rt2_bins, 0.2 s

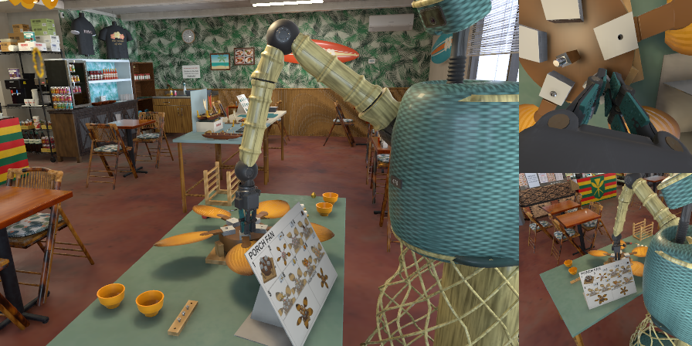R 609 -336 893, 0 0 -100, -53 85 0, 9. Base. Camera 752 984 1491, -14 -95 -27, -99 15 -2

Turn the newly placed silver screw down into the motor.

0 127 130 128 128 128 92 255 128 128 128
